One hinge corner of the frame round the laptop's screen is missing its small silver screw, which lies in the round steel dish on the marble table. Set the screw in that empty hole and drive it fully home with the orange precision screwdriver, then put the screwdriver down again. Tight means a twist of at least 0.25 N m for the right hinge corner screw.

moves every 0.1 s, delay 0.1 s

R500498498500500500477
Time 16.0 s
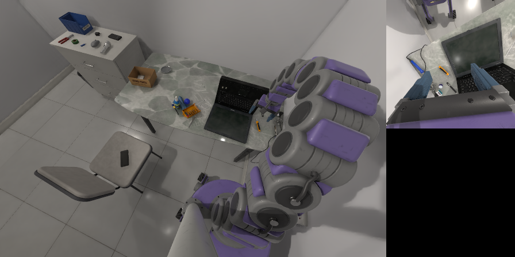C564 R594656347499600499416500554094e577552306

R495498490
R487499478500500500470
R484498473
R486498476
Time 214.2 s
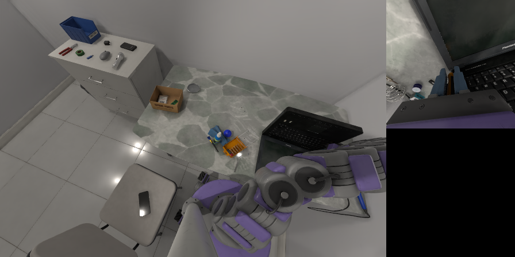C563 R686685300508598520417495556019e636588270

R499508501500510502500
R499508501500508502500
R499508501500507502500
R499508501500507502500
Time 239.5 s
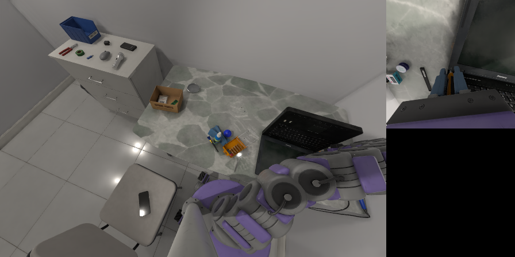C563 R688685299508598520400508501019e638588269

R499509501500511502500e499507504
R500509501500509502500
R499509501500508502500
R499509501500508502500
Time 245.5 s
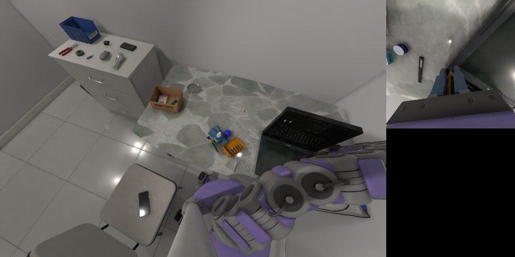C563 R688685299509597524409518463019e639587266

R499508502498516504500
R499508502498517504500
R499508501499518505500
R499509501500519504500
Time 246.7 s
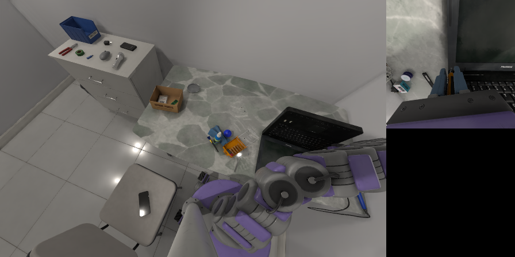C563 R687685299508598521402504520019e637589270

R499508501500508502500
R499508501500508502500
R499508501499508502500
R499508501499508502500
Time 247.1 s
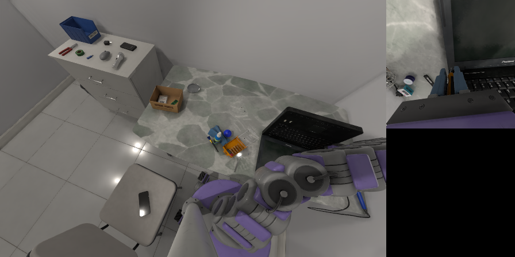C563 R687685299508598520405501530019e637589270

R499509501500508502500
R499509501500509502500
R499509501501513503500
R499508501501517504500
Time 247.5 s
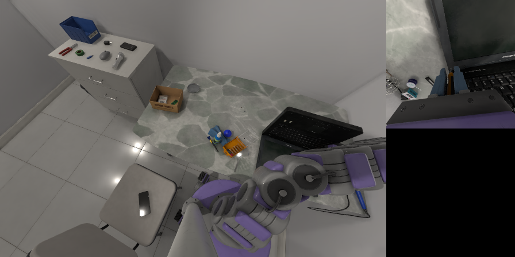C563 R687685299508598520408499539019e637589271

R499508501500515504500
R499508502500510503500
R499508501500508502500
R499508501500508502500
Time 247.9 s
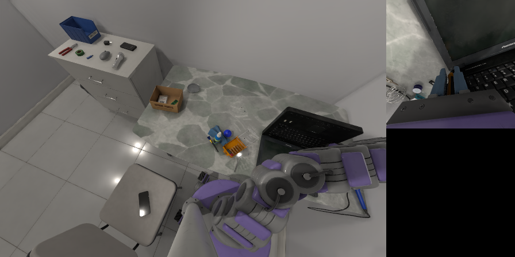C563 R687685299507598520417495555019e636590271

R499508501499508502500
R499508501500508502500
R499508501500507502500
R499508501500507502500
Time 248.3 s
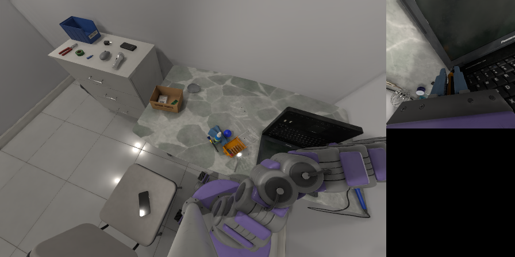C563 R686685300508598520423493563019e635590271

R499508501499507502500
R499508501500507502500
R499508501500507502500
R499508501500508502500
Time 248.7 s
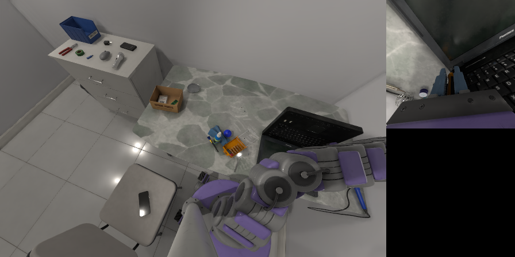C563 R686685300508598520428492569019e635590271

R499508502500511503500
R499508502501513503500
R499509501501510502500
hold
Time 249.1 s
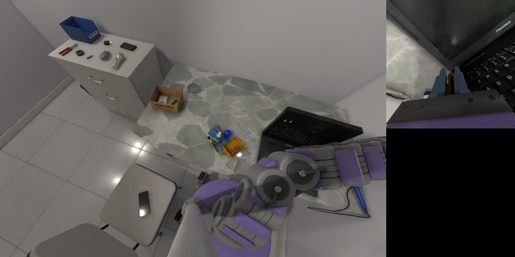C563 R686685300508598520438489578019e634591272

hold
hold
hold
hold
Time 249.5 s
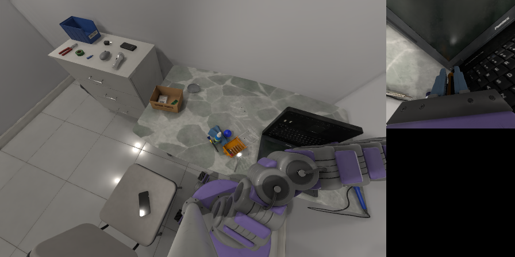C563 R686685300508598520440488579019e634591272

hold
hold
hold
hold
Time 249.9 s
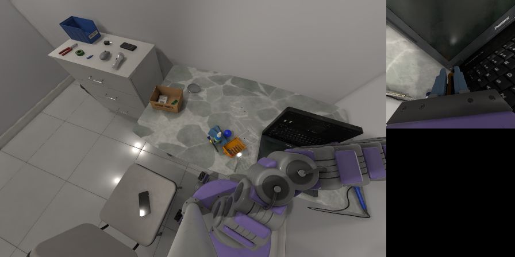C563 R686685300508598521441488580019e634591272

hold
hold
hold
hold
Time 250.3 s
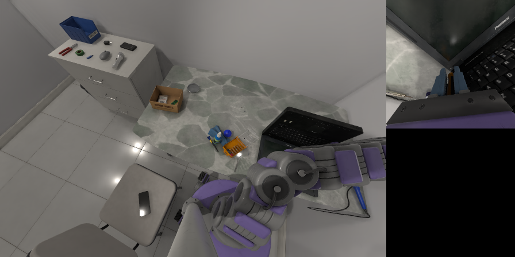C563 R686685300508598521440488579019e634591272

hold
hold
hold
R500508501500504501500
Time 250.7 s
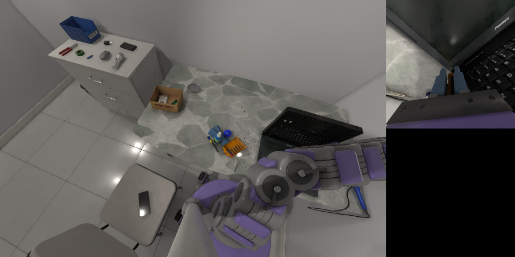C563 R686685300508598521440488579019e634591272

R500508501500505502500
R500508502500506502500
R499509502501506501500
R499509501501505501500
